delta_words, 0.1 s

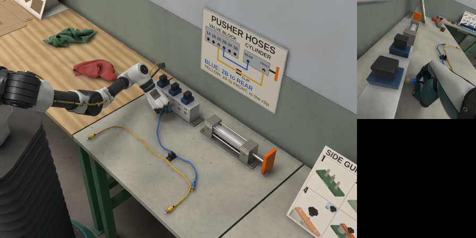R -49 1327 1473, 29 94 17, 52 0 -85, 0, tips 15 39 103, 19 51 108, 7 45 62, -10 44 56, -22 42 51. Base. Camera 1361, 0 68 73, 100 0 0

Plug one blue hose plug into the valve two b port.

R right 7 up 4 away 8 tipaway 0 open 1t506522486i506476478m500500500r500500499l500500500
